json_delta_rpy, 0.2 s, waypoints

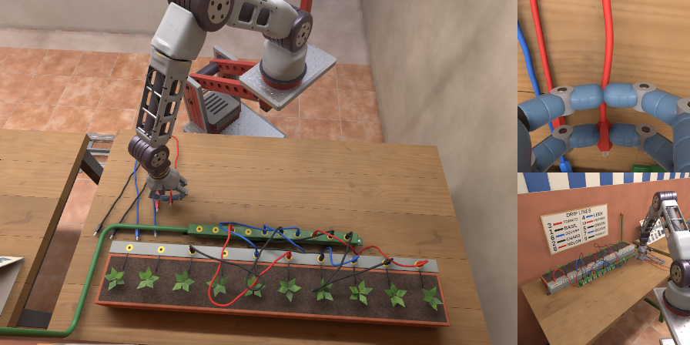R 317 -595 29, 1 -1 -100, 66 75 0, 0, tips 18 -7 130, 18 7 130, -18 11 129, -18 -11 129. Base. Camera 810 -717 939, -33 36 -87, 72 69 1

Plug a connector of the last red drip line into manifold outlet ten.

{"arm": {"position": {"x": 0.3, "y": 2.2, "z": 12.0}, "thumb": {"thumb_x": 0.0, "thumb_y": 18.0, "thumb_z": -14.0}, "index": {"index_x": 0.0, "index_y": -28.0, "index_z": -23.0}, "middle": {"middle_x": 0.0, "middle_y": -26.0, "middle_z": -19.0}, "ring": {"ring_x": 0.0, "ring_y": 26.0, "ring_z": -19.0}}}
